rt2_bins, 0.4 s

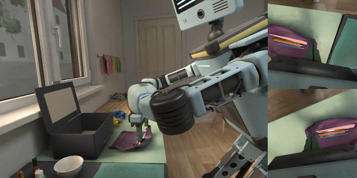R 450 -85 62, 1 0 -100, 10 100 0, 1. L 471 97 63, 0 0 -100, 11 99 0, 2. Base. Camera 390 794 389, 14 -98 -14, -99 -13 -5

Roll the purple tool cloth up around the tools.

0 127 128 130 128 128 128 246 125 128 131 128 128 128 254 128 128 128
